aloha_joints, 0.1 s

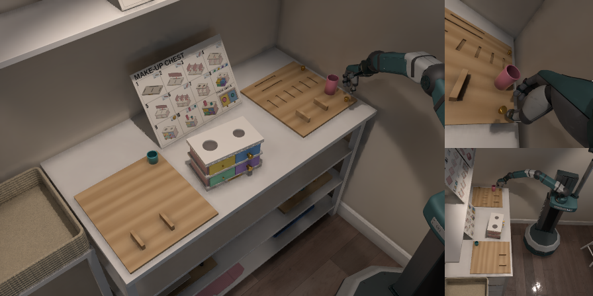R joints 105 69 53 21 0, -122 -742 861, 0 0 -100, -26 -97 0, 32, tips 15 23 124, 23 70 125, 7 70 125. Torso joints 653. Base. Camera 955 302 1980, -30 -62 -73, -90 43 0
[1.831, 1.199, 0.928, 0.371, 0.005, 0.33, 0.015, 0.023, 0.124, 0.023, 0.070, 0.125, 0.007, 0.070, 0.125, 0.653, 0.000, 0.000, 0.000]

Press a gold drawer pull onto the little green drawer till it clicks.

[1.831, 1.207, 0.934, 0.356, 0.006, 0.33, 0.015, 0.023, 0.124, 0.023, 0.070, 0.125, 0.007, 0.070, 0.125, 0.653, 0.000, 0.000, 0.001]
